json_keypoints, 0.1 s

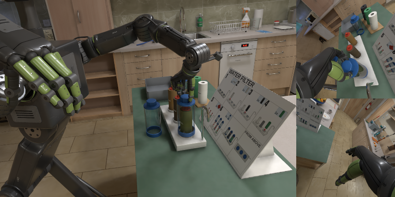R 310 -384 462, 0 0 -100, 100 0 0, 96, tips 15 -12 123, 21 106 124, 4 106 125, -13 107 122, -28 104 102. L 511 163 216, 1 -1 -100, 56 -83 1, 40, tips 16 -17 124, 24 -72 126, 7 -73 126, -10 -43 56, -22 -42 50. Base. Camera 543 -652 595, -21 88 -42, 98 19 -9
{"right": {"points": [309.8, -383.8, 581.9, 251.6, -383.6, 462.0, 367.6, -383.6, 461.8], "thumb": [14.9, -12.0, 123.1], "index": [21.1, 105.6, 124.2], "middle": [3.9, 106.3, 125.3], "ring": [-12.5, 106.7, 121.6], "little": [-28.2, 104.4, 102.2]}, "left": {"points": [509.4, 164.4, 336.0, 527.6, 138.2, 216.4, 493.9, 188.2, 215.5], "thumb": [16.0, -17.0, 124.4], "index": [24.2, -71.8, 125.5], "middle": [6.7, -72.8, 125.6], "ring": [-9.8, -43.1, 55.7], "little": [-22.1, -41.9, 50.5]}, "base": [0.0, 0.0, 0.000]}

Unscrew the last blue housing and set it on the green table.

{"right": {"points": [309.1, -383.5, 582.0, 251.0, -383.4, 462.1, 367.0, -383.4, 462.0]}, "left": {"points": [508.8, 164.3, 336.1, 528.3, 135.4, 216.9, 493.5, 189.9, 215.5], "thumb": [16.0, -14.0, 124.3], "index": [24.2, -75.8, 125.5], "middle": [7.7, -76.8, 125.6], "ring": [-10.0, -42.5, 56.3], "little": [-21.6, -41.4, 50.8]}}
